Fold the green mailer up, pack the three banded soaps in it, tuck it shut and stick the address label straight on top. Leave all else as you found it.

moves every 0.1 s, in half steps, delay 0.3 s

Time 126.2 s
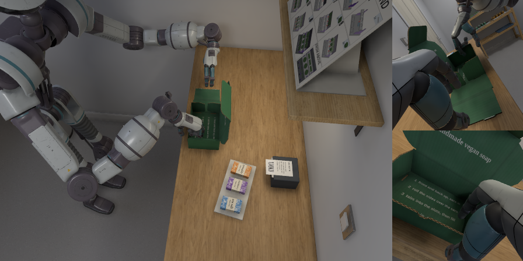C554 R495822480496600505599505490038t521519654i521600655m509554593e389800404 L517823565497591458500542591056t521480653i530403654m505403654e415802627

R503522494498504504500
R500526496
R498530497
R498534497
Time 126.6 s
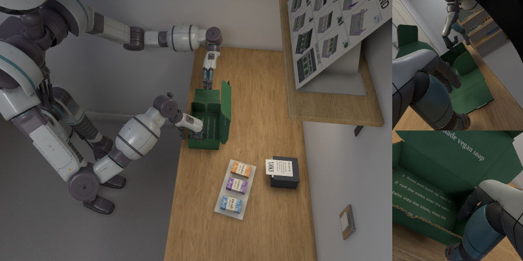C554 R497823476496600498599504485037t521519654i522598655m509554593e391799404 L516828566496591458507542590058t521481653i530403654m505402654e416802626

R498538497
hold
Rm500501500
hold
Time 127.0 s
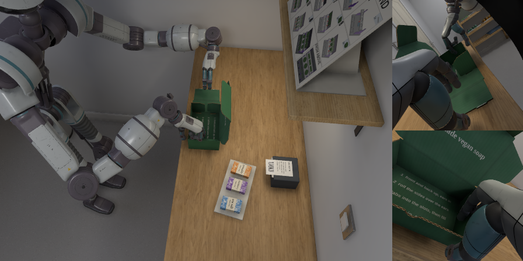C554 R497824476498600497599501485036t521519654i522597655m509554593e390799405 L516828566496591458507542591058t521481653i530403654m505402654e415802626

Ri499501499
hold
Rm499500501
L505498497
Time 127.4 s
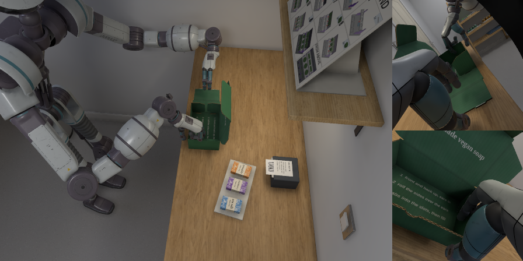C554 R497824476500600496599499485036t521519654i522597655m509555592e389800404 L515829566496591459507542591058t521481653i530403654m505402654e415802626

hold
L505498497
hold
Ri499502501m500500501
hold
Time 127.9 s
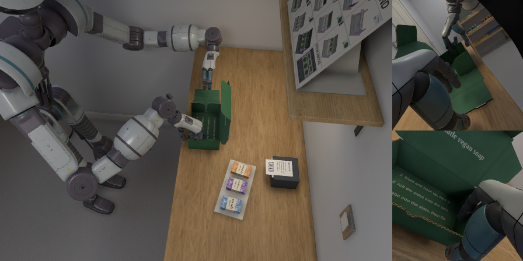C554 R497824476500600496599499484036t521519654i522597654m508554593e389800404 L515828566496591459507542591058t521481653i530403654m505402654e415802626

R497534495507500512500 L505506497
R498534492514500513500 L507514496500498500500
R497532488520500511500 L506514494
R496532486519502510500 L504510495
R496534489515502510500 L504504491
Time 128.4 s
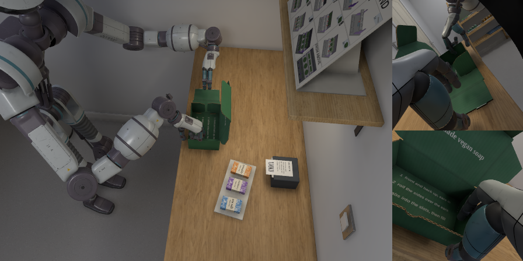C554 R497824476500600497599499484036t521519654i521598655m508554593e389800404 L516828566496591459507542591058t521481653i530403654m505402654e415802626

R497534495512500512500 L503502482
L501502469
Ri499500499 L499502459
L501502453
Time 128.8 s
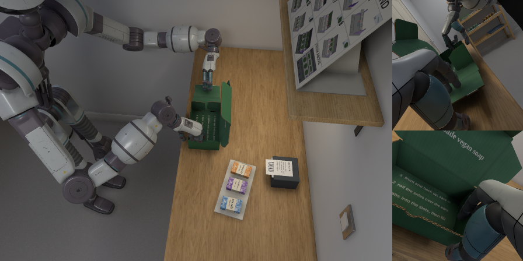C554 R497824474501600506599500484037t521519654i521598655m508554593e385801402 L516830565497591458506542591058t521481653i530403654m505402654e415803625

R497536499503500510500 L503498454498500501500
R498536501499500510500i499500500 L502494464
R499536505494500513500e514496508 L503486477496500500500
R499536510489500513500m500501501 L503478482493500500500t500495500
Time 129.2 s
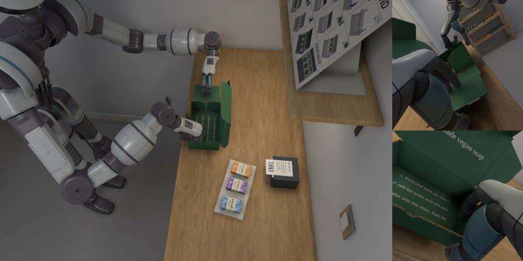C554 R497824474500600508599501485036t521519654i521598654m508554593e385801402 L515829558497591459506541591058t521481653i530403654m505402654e415804622

R498538508486500513500 L503476482494500501500t500493500
R499538503491500512500 L502472480t500493500
L502466476496500500500
Rm500501501 L502462468498500501500t501495500
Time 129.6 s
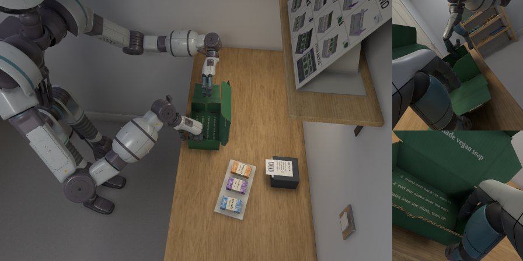C554 R497824475500600501599500484036t521519654i521598654m508554593e388800403 L515826553497590456506544590063t521486653i530403654m505402654e416805620

L503462461503500501500t501496500
L502460452506500499500
L501464446509500499500
L501466442509500499500
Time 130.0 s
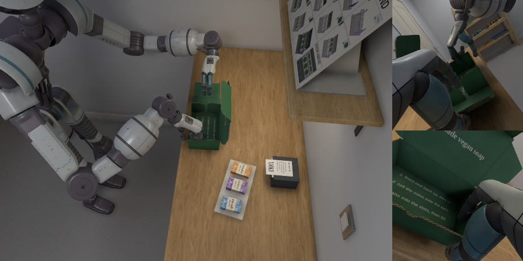C554 R497824476500600496599499484036t521519654i521597654m509554593e390799404 L514819548496589454506546589058t521481653i530403654m505402654e417805619

L501472437509500499500e523500473
L501480437507500500500t500498500
L501486437507500500500t500499500
L501490442507500500500
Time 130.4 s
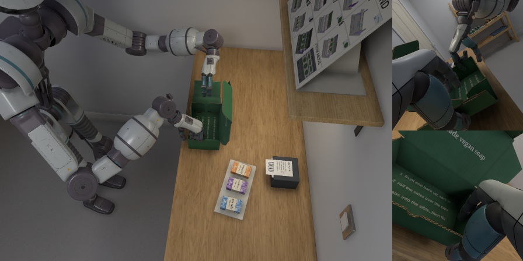C554 R497824476500600496599500484036t521519654i521597654m509555593e390799404 L514810538497592460506540591057t522480653i530403654m505402654e421804617

L501496446507500500500t499500500
L502502452507500500500
L504504459504500500500
Ri500499500m500500502 L502506464503500501500
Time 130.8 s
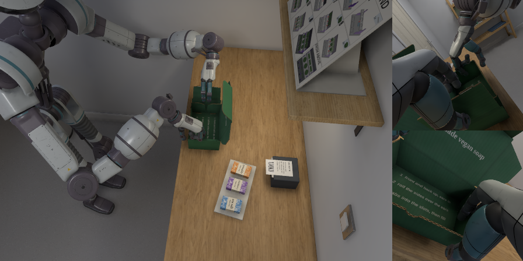C554 R497824476500600496599499484036t521519654i521597654m509555593e390799404 L513806526497594466507535594057t522480653i530403654m505402654e426803611

L502508468t499500500
L503510470
L503510470t500499500
Rm499501501 L505508476
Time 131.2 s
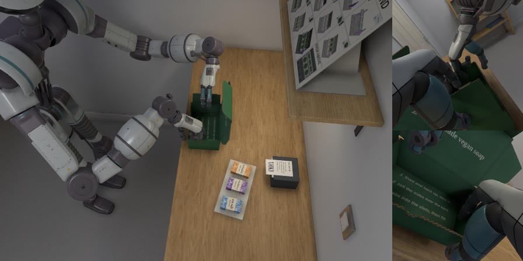C554 R497824476500600496599499484036t521519654i521597654m509554593e390799404 L512806518497595470507531595058t521481653i530403654m505402654e429803607

Ri500500501 L505506485t500496500
L504498502t500494500
L506484522497500499500t500493500
L508468546496500500500t500493500
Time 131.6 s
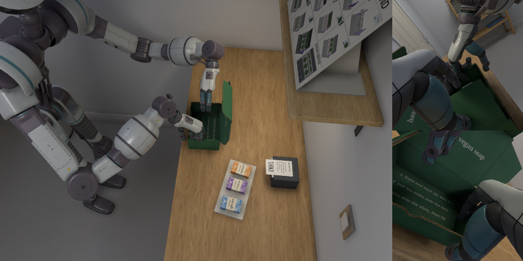C554 R497824476500600496599500484036t521519654i521597655m509554593e390799404 L512807512497595470507530595062t521485653i530403654m505402654e430804604

Ri499500499 L511454567494500501500t500494500
L513448585
L513446594498500501500
L511456582t500501499
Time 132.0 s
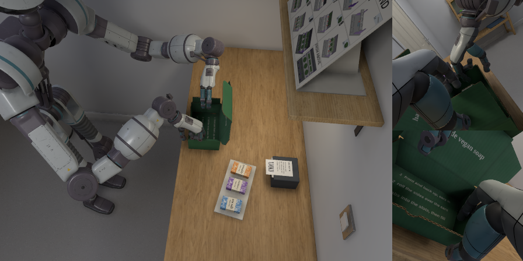C554 R497824475500600496599499484036t521519654i522597655m508554593e390799404 L512803517498595469507531595058t521481654i530403654m505402654e430803607

L510470561t500503499
L508486534t500503500
Ri499501500
hold
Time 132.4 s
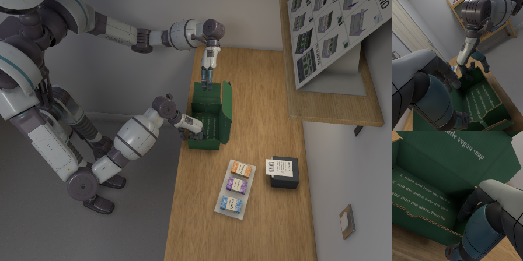C554 R497824476500600496599499484036t521519654i522597655m508554593e390799404 L514791535498594466507534594055t521478653i530403654m505402654e429797617

hold
hold
Ri499501499
hold
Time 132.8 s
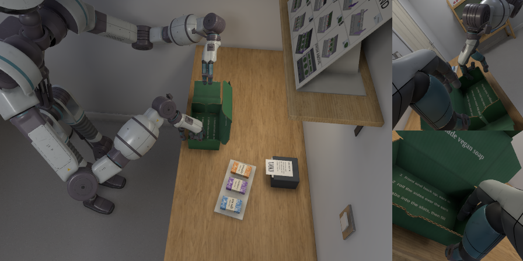C554 R497824476500600496599499484036t521519654i522597655m508554593e390799404 L514789539498594466507534594058t521481653i530403654m505402654e429796619

L506508499
Rm500501501
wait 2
Ri499502501 L506512545497500502500
Rm500501502 L508522590494500501500e470500536
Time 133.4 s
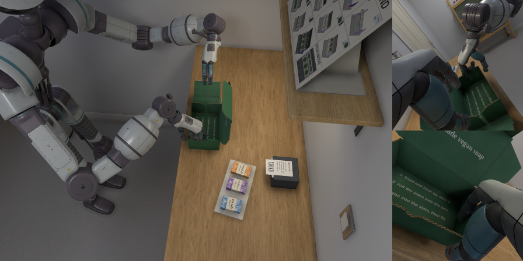C554 R497824476500600496599499484036t521519654i522597654m508554593e390799404 L514789539497594467507533594058t521481653i530403654m505402654e429796619

L510528617494500501500e465498543
L510532612494500501500
L510548601492500502500
Ri499500500 L510568585490500503500
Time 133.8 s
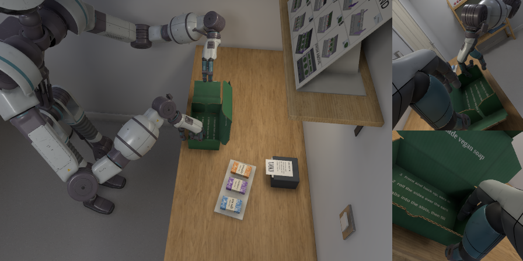C554 R497824475500600496599499484036t521519654i521597655m508554593e390799404 L514791548497593465506536593058t521481653i530403654m505402654e426796623

L508588558492500502500
Rm500500501 L507598528491500501500
L504586486
L501564453498500501500
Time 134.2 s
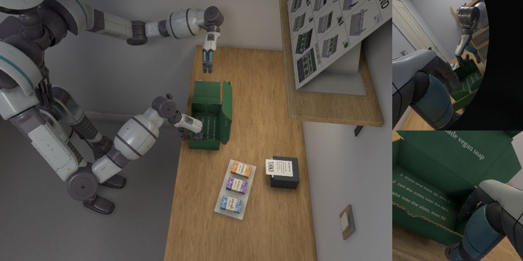C554 R497824476500600496599500484037t521519654i521598655m509555593e390799404 L515800569497591458506542591058t521481653i530403654m505402654e419796630

L500532428
Ri500500499 L498512420
L498498418500500500500
L499492419m501500500
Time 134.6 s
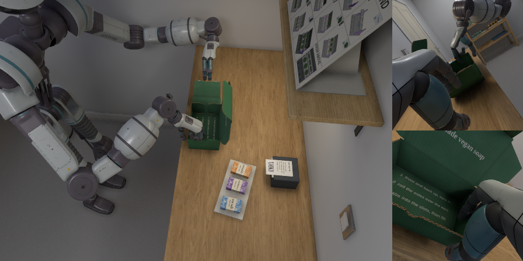C554 R497824476500600496599500484036t521519654i521598655m509554593e390799404 L515816569497588453506547588058t521481653i530403654m505402654e416801626

L499488422500500500500
L499488427503500501500
Rm499501501 L500490433503500501500
Ri500501501 L499494438503500501500
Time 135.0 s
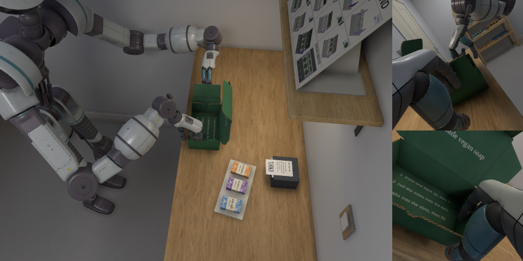C554 R497824476500600496599500484036t521519654i521597654m509554593e390799404 L514816552496589454506547588058t521481653i530403654m505402654e416805620

L500500444502500499500
L501508446502500499500
L502516452503500501500
L502524455503500501500
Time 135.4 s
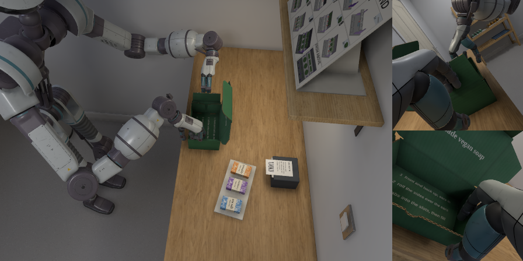C554 R497824476500600496599500484036t521519654i522597654m508554593e390799404 L513813538496590456506544589058t521481653i530403654m506403654e419807615

L502534460507500500500i500496501m499499501
L500542465513500499500i499495501
L502542476522500499500i500498500
Rm500501502 L503538485531500498500i500501500
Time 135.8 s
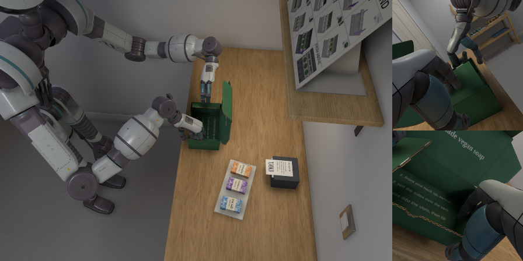C554 R497824476500600496599500484036t521519654i522598655m508554593e390799404 L512815529497590457506543590056t521481653i530406654m506403654e420808610

L505532493536500498500i500501500
L504532495537500497500
Ri498500499 L504536500536500498500
Rm500501501 L506536503530500499500
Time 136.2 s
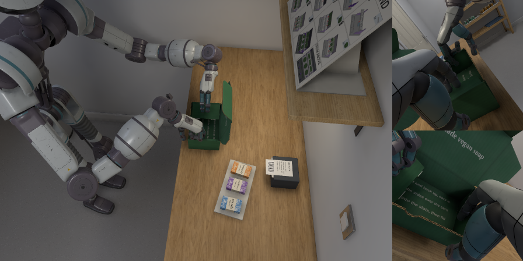C554 R497824475500600496599499484036t521519654i522598655m508554593e390799404 L512822524497596471507529595059t521481653i530402655m505402655e422807609

Ri499500499 L506530510521500500500i500501500m501501500
L506520515512500500500
L505510520
L506504522m500501499
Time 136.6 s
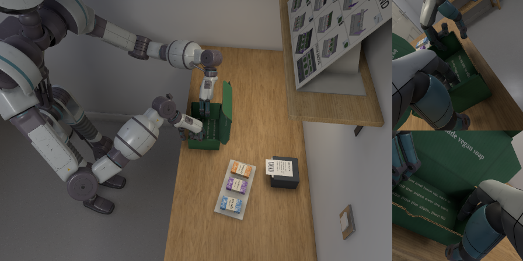C554 R497824476500600496599500484036t521519654i521598654m508554593e390799404 L512829525499600495507505600059t521481653i530402655m505402655e427803610

L507502524i500503500
L507500524i500505500m500505499
Ri499500501 L507498524i500508499m500508499
L508498525502500499500i500511499m500511498
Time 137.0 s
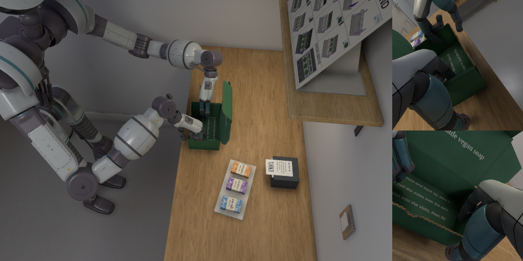C554 R497824476500600496599499484036t521519654i521597654m509555593e390799404 L512830528499600500507500600062t521481653i530399655m506399655e427802611

L509500523i500515499m500514498
Rm500500501 Li500516499m500515498
L507502512i500516499m500515498
Li500514499m500513498
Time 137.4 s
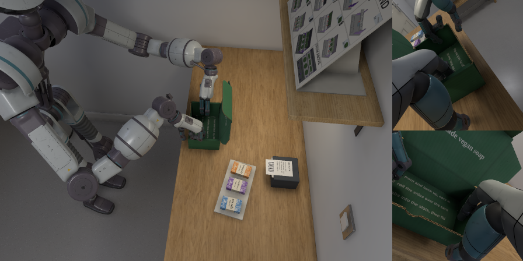C554 R497824476500600496599500485036t521519654i521597655m508555593e390799404 L512830531500600500508500600067t521481653i530394655m506394655e427802613

hold
Li500514498m500512497
hold
Ri499501499
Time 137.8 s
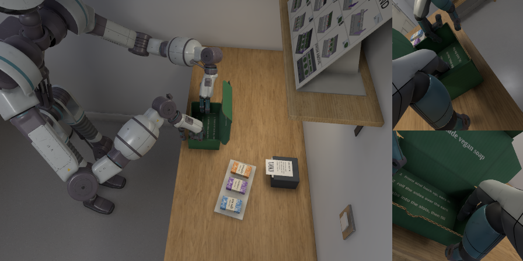C554 R497824476500600496599500485036t521519654i521597655m509554593e390799404 L512830532500600500508500600060t521481653i530400655m506401655e426801614

hold
L509504511
L512512512m501511498
Ri499502500 L513518514
R497536495 L511520515i499512499
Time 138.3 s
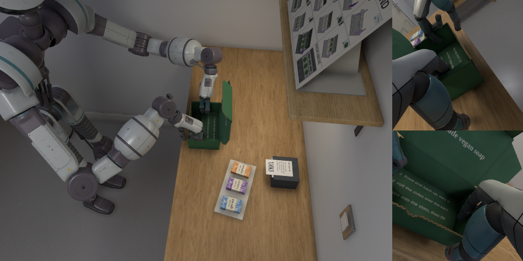C554 R497824476500600496599500485036t521519654i522597654m509554593e390799404 L512830532500600500508500600058t521481653i530402654m506403654e426801614

L511520515
L510522513
Lm499510498
Ri499500500 Li499512499
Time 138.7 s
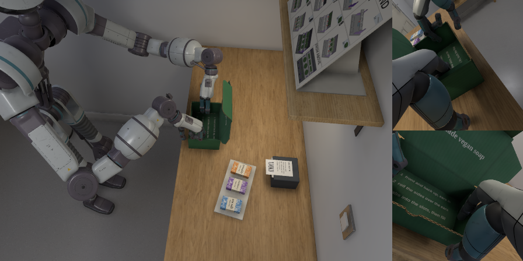C554 R497824476500600496599500485037t521519654i521598654m508555593e390799404 L513831532500600499508501600058t521481653i530402654m507403654e426802614

hold
hold
L510508501m500509499
L509498488
L509482483i500510500
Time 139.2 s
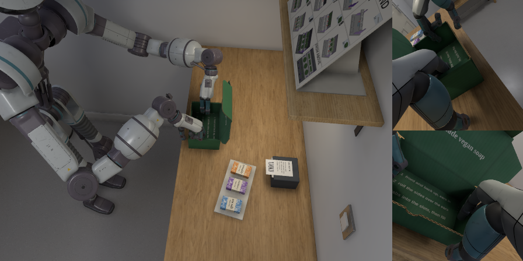C554 R497824476500600496599500485037t521519654i521598654m508555594e390799404 L513832532500600498508501600057t521481653i530403654m506403654e426802614

Rm500500499 L509462483m500504500e515494486
L508436491i500503500m500501500
L506420499i500500499m500498501
L507424512i500497500m500493501
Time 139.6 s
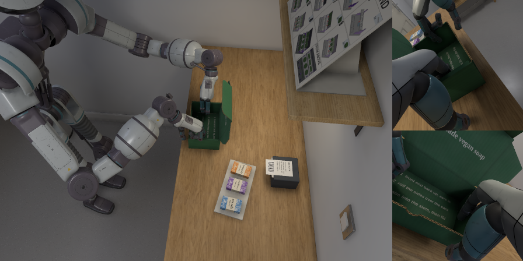C554 R497824476500600495599500485036t521519654i521597654m509554593e390799404 L513831530500600500508500600051t521481653i529409654m506409653e427802612

Rm500500501 L506444522i500497500m500493501
L506476526i500498500m500495500
Ri498501501 L506504522i500496500
L504526511i500495500
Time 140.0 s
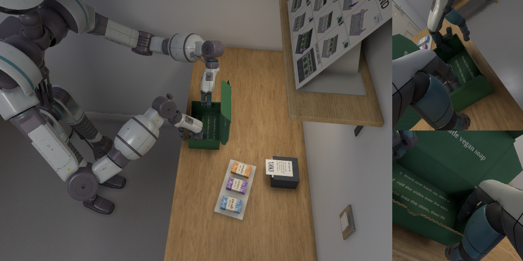C554 R497824476500600496599500485036t521519654i522597654m509555592e390799404 L514815530500600500507500600053t521481653i530408654m506407654e431798612

L504528502
Rm499499500 L503526498
Ri499500499 L503524498i500497500
L503524498i500497501
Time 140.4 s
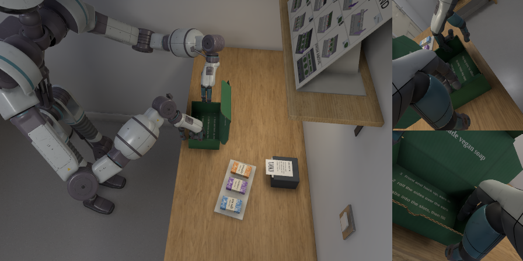C554 R497824476500600496599500485036t521519654i521597655m509555593e390799404 L514813535500600500507500600057t521481653i530405654m506402654e431797615

Li500496501
hold
Li501495501
Rm500500499 L503520498m500500501
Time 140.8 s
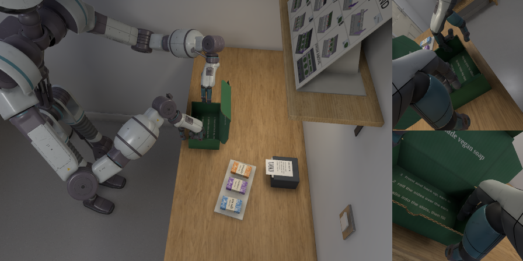C554 R497824476499600496599500485036t521519654i521597655m508554594e390799404 L514814535500600498507502600057t521481653i530405654m506403654e430797615

R497534495 L500498504i501494502
R498530497 L495472515
R496518500 L485446534i500495501
R495502503 L480436549i500502499
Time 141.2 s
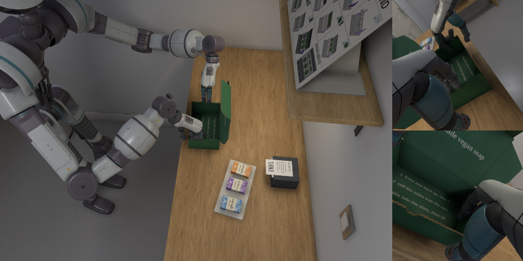C554 R497824476500600496599500485036t521519654i521597655m508554593e390799404 L514814535500600498507502600057t521481653i530405654m506402654e430797615

R496472505m500499499 L484458540
R498444504505500504500 Li500503499m500500499
R502428487510492501500i500500499e510472478
R503436466515484498500i500499500m500500501e490470455
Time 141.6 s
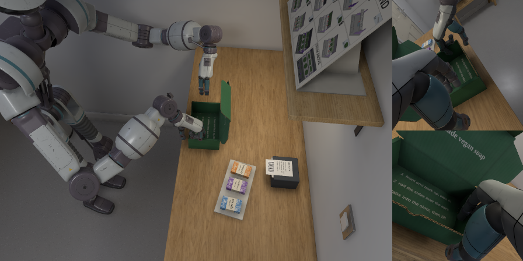C554 R497824476497600496599503485037t521519654i521598655m508554593e391799405 L510804543500600500507500600059t521481653i530400655m506403655e430794621

R506442446520476495500m500501501 L499508498
R506448439524472493500
R504460442522474494500 L498506501
R503468454519480496500
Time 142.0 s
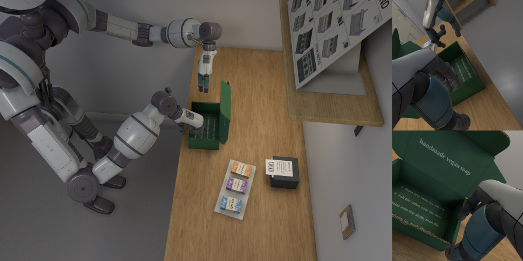C554 R497809473498600503600502492036t521519654i521597654m508554593e392795400 L510803543500600500507500600058t521481653i530402655m506403654e430793623

R502484476512488497500
R502498492
hold
hold
